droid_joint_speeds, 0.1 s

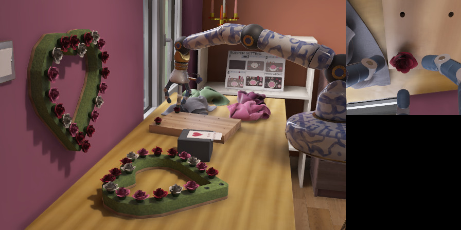R joints 15 67 -16 40 16 69 -74, 689 -226 84, 9 -3 -100, 65 76 4, 54, tips 0 -35 147, 30 17 147, -31 18 147. Torso joints 532. Base. Camera 300 1563 529, 21 -94 -27, -97 -23 1

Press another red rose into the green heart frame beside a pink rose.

[0.01, 0.04, 0.02, 0.11, 0.00, -0.16, -0.03, 0.77, 0.000, 0.035, 0.000, -0.033, -0.022, 0.000, 0.033, -0.022, 0.000, 0.000, 0.000, 0.000, 0.00]
